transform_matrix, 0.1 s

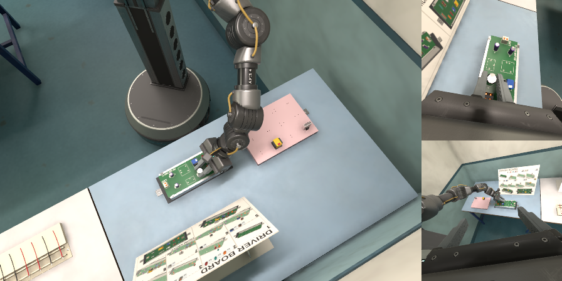R 333 48 613, 28 78 -56, 92 -39 -9, 110. L 563 458 68, 47 -49 -73, -72 -69 0, 20. Camera 787 626 1037, -33 -16 -93, -26 96 -7
right matrix: 0.290 0.916 0.277 0.333 0.490 -0.391 0.780 0.048 0.822 -0.090 -0.562 0.613; gripper: 0.110
left matrix: 0.506 -0.721 0.473 0.563 -0.527 -0.693 -0.492 0.458 0.683 0.000 -0.731 0.068; gripper: 0.020

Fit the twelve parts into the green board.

right matrix: 0.290 0.916 0.278 0.333 0.489 -0.392 0.779 0.048 0.822 -0.090 -0.562 0.613
left matrix: 0.507 -0.721 0.473 0.563 -0.527 -0.693 -0.492 0.458 0.683 0.000 -0.731 0.066; gripper: 0.000
